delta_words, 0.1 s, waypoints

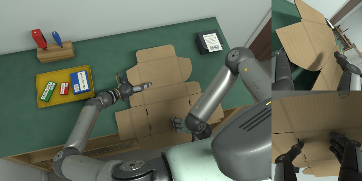R 247 1164 356, -11 89 45, -98 -1 -22, 74, tips 0 -47 145, 23 46 146, 0 45 147, -23 45 147. L 27 1114 550, 75 34 57, 64 -59 -49, 99, tips 0 59 145, 23 -58 147, 0 -58 147, -23 -58 147. Base. Camera 2004, 0 91 41, 100 0 0

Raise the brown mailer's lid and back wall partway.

R up 9 away 1 tipaway 0 open 1t500500500i500499500m500500500r500500500 L down 1 tipaway 0 open 1i500500500m500500500r500500500 B500500500
